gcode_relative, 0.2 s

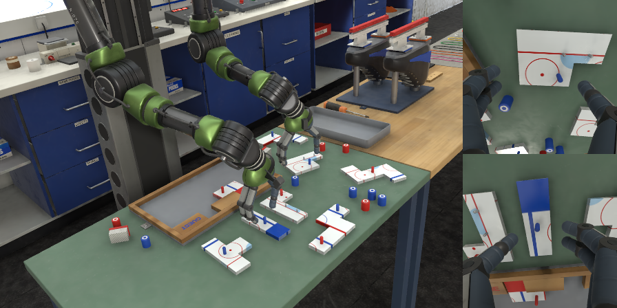R 522 -49 53, 0 0 -100, -3 -100 0, 58, tips 0 -38 145, 12 37 146, -12 37 146. L 416 244 53, 0 0 -100, 38 93 0, 103, tips 0 61 145, 12 -60 147, -12 -60 147. Base. Camera 1170 -700 693, -67 59 -46, 70 71 -10

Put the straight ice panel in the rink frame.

T1 G91 G1 X0.6 Y1.4 Z-0.6 A-0.1 B-0.1 C0.3 S58.5
T2 G91 G1 X0.0 Y1.5 Z-0.6 A-0.2 B0.2 C1.0 S103.8
